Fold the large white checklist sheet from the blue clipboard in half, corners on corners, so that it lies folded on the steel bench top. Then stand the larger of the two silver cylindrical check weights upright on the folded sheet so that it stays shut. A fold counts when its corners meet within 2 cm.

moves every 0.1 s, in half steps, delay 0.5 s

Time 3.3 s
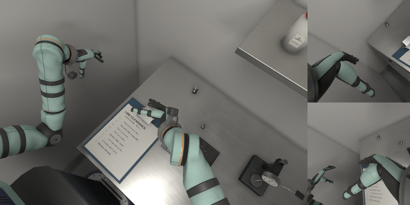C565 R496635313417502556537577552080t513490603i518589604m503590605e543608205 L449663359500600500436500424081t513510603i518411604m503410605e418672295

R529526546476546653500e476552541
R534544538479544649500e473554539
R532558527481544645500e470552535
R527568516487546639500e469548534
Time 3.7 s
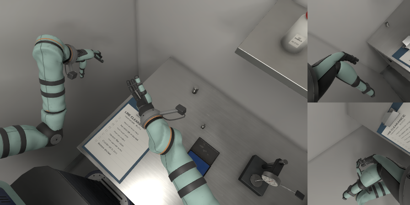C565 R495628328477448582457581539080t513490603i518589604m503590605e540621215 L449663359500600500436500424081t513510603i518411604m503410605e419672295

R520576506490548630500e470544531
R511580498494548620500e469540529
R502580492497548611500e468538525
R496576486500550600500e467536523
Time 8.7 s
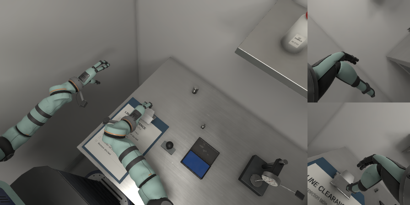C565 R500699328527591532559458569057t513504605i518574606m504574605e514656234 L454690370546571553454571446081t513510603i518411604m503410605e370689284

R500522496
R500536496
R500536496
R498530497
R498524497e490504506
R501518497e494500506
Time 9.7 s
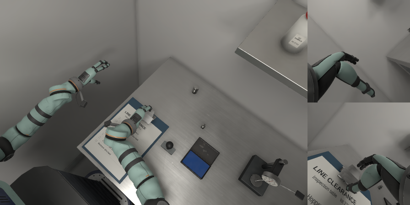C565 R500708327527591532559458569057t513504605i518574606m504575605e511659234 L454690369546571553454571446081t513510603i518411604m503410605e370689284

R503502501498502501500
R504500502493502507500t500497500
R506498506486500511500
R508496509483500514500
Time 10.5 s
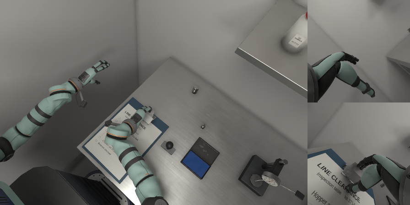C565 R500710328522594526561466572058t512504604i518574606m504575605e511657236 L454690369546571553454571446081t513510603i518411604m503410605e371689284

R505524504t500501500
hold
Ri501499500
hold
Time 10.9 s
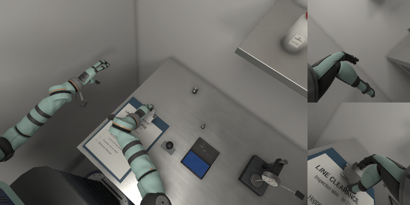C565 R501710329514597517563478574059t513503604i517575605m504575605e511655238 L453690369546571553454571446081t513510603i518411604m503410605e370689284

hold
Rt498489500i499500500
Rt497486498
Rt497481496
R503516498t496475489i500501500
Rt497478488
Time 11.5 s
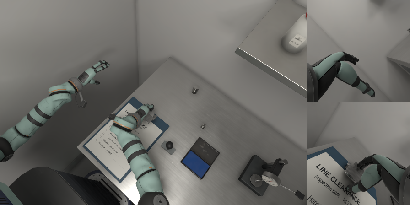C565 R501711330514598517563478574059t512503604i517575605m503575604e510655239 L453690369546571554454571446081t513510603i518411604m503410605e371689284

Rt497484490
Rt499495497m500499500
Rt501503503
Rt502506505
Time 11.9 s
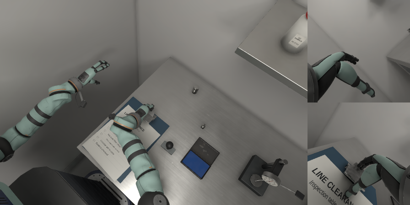C565 R501711330514598516563478574075t509487602i517575605m503575604e510655239 L453690369546571553454571446081t513510603i518411604m503410605e371689284

Rt502505504i500499500m500499501
Rt501503502
Rt501503502
hold
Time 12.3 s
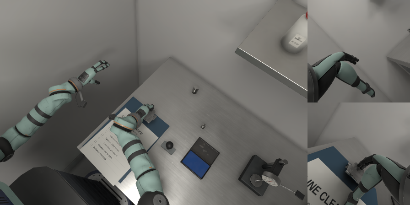C565 R501712330515597517563478574080t507474595i517576605m503575604e510655239 L453690369546571553454571446081t513510603i518411604m503410605e371689284

R503510498498500501500t501500500
R500506496503500498500t501500500
R498502494509500492500t501499499e503506493
R496496490516500488500
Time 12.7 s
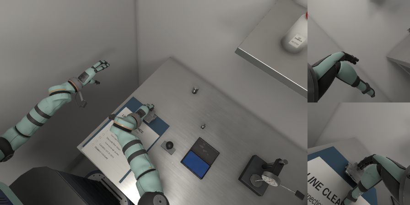C565 R501711330515598517563478574080t508481599i517576605m503576604e510655239 L453690369546571553454571446081t513510603i518411604m503410605e371689284

R494492490520500483500
R491488489520500483500t501501501
R489490486519500485500t501501501
R484492479512500490500
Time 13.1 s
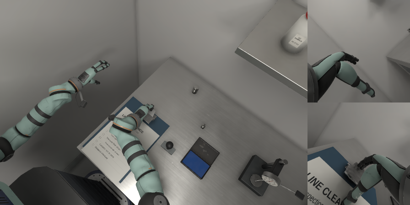C565 R501711329518596521562472573080t508480599i517576605m503575604e510655238 L453690369546571553454571446081t513510603i518411604m503410605e371689284

R478496473e497512488
R476498470e499512487
R476500470e498514485
R477500472e498516485
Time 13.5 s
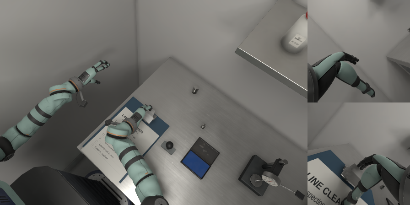C565 R500708328528590533558456568080t508481599i517575605m503574605e511659235 L454690370546571553454571446081t513510603i518411604m503410605e371689284

R478500473e497514488
R483500477
R486496483
R490478488503500498500
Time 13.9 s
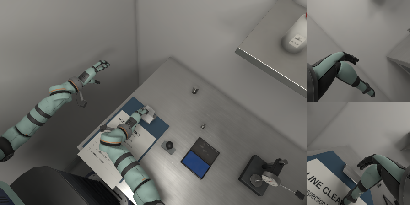C565 R495708323530589535557454568080t509482600i517575605m503574605e511662231 L454690369546571553454571446081t513510603i518411604m503410605e370689284

R491460489507500496500
R486456483507496496500
R478462473507490496500e517496486
R467472464511482495500e525494479
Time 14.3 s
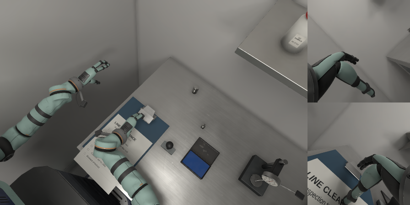C565 R491707318530589535557454568080t509481600i517575605m503574605e510664229 L454690369546571553454571446081t513510603i518411604m503410605e370689284

R459482458514474496500e528494473
R454488451512470497500e528490470
R453490449511468495500e529488472
R453490449514468496500e527486476
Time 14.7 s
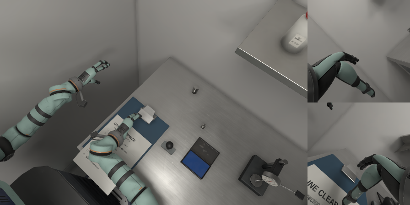C565 R487699314531586542552448568080t509481599i517575605m503574605e513665226 L454690369546571553454571446081t513510603i518411604m503410605e370689284

R452488450514468496500e525486479
R452488450514468496500e523484483
R452490450514468496500e520484487
R452490450514468496500e518484491
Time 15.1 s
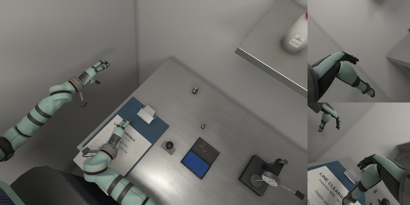C565 R478696305523581554537441572080t510481599i517575605m503574605e519663220 L454690369546571553454571446081t513510603i518411604m503410605e370689284

R453488452512468497500e516482495
R454490451511468495500e515482498
R452492450514468496500e510486501
R448500445515470498500e502498499
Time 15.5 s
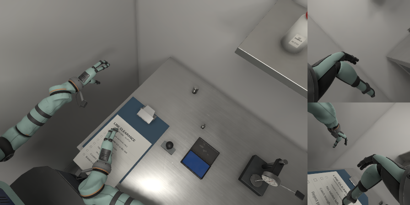C565 R468694295511574567517432572080t510481599i517575605m503574605e524660216 L454690369546571553454571446081t513510603i518411604m503410605e370689284

R445508440513474499500e495510496
R446516437512478500500e488520493
R450520440510480501500e484524494
R461518454508486502500e487520494
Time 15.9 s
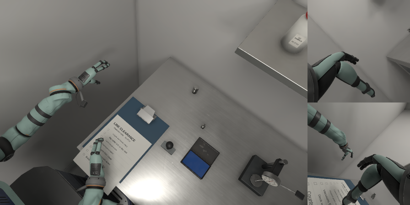C565 R457692284497566575498425566080t510481599i517575605m503574605e527657215 L454690369546571553454571446081t513510603i518411604m503410605e371689284

R473512470506490501500
R485504484
hold
R499498498
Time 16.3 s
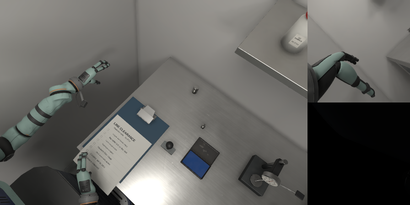C565 R445695271484559579488420558080t510481599i517575605m503574605e524661213 L454690369546571553454571446081t513510603i518411604m503410605e371689284

hold
hold
hold
Rt501505502i500501501m500512500
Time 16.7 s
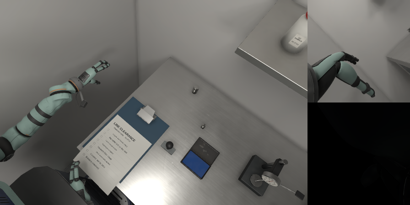C565 R442697267480557579486418555080t510481599i517575605m503574605e523663213 L454690369546571553454571446081t513510603i518411604m503410605e371689284

Rt501509504i502517497m500517499
Rm500517498
Ri503517495m501517496
Ri503516493m501517495
Ri502516492m500517493
Ri502515491m500516493
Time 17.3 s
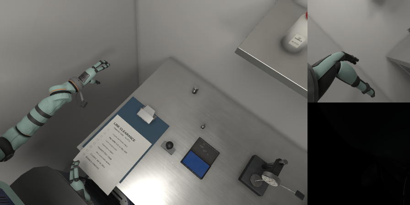C565 R442697267480557579486418556080t510485601i517578605m503584605e523663213 L454690369546571553454571446081t513510603i518411604m503410605e371689284

Ri501513491m500512494
Ri501511491m500508496
Ri501510491m500507497
Ri501508492m500506497
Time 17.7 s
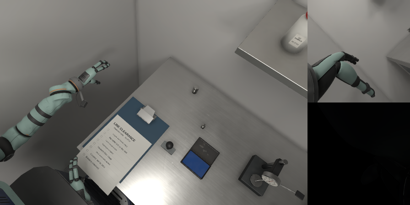C565 R442697267480557579486418556080t510490603i521601598m504604600e523663213 L454690369546571553454571446081t513510603i518411604m503410605e371689284

Rm500505497
R499502498m500505496
R501522497498498501500i500501498m500505496
R502544499497498499500m500504497
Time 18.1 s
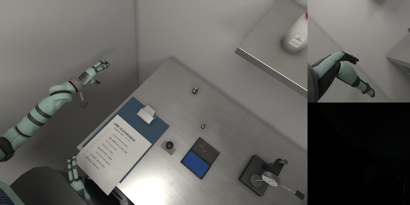C565 R442697267480557579486418556080t511490603i522616587m504617594e523663213 L454690369546571553454571446081t513510603i518411604m503410605e371689284

R502558499497496499500i500501498m500504497e485514502
R503562501497496499500i500503497e484514505
R509552506502496499500m500502498e485514502
R518538513508498502500e490510499
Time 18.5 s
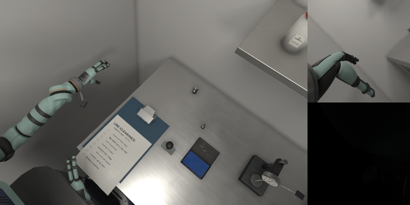C565 R442699267479558579486418556080t511490603i523621582m504624589e522663212 L454690369546571553454571446081t513510603i518411604m503410605e371689284

R527518521515500505500i500499501e494506499
R535496525520500506500e502500499
R533480522520500506500e507494500
R525468517517500504500
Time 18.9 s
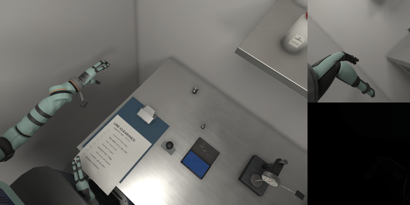C565 R443712268477558578484419556080t511490603i522621581m504628586e519666213 L454690369546571553454571446081t513510603i518411604m503410605e371689284

R515456512
R507448507
R511450514503504501500t499500500
R522456524503508501500t496501500
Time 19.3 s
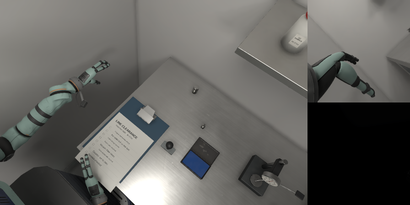C565 R450713273474546585487411544080t511490603i522621581m504629585e519667213 L454690369546571553454571446081t513510603i518411604m503410605e371689284

R529464534499510498500t490505500e515476509
R531474537494512499500t498502500e512478511
R532482539494516499500t502500500e507486507
R532486539494518499500e503490505
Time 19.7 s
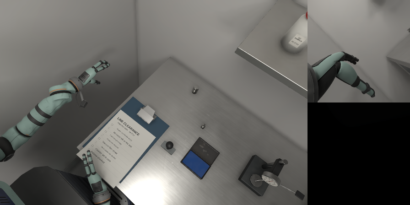C565 R452703276475543587489410541080t515487602i522620582m504629585e524662213 L454690369546571553454571446081t513510603i518411604m503410605e371689284

R533490536493518500500e503494505
R534490538492520498500e500496504
R533492541489520498500e500496507
R533490541487520499500e499492510
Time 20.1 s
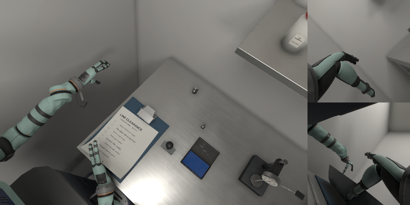C565 R460697285484545588492411545080t508491603i522620582m504629585e526657215 L454690370546571553454571446081t513510603i518411604m503410605e371689284

R531484534493522500500e497500507
R528474529498526501500e492510503
R526474526502532499500e484522501
R526478526502534499500
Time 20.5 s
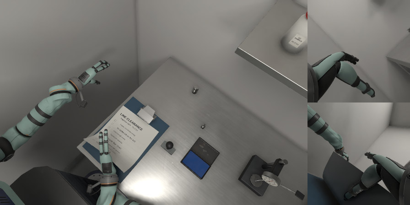C565 R468696294497552586498414551080t510490603i522620582m504629585e527656216 L454690369546571553454571446081t513510603i518411604m503410605e371689284

R522492524488526503500
R517504520474516507500
R515510519470512509500
R513510520469510510500e501486521
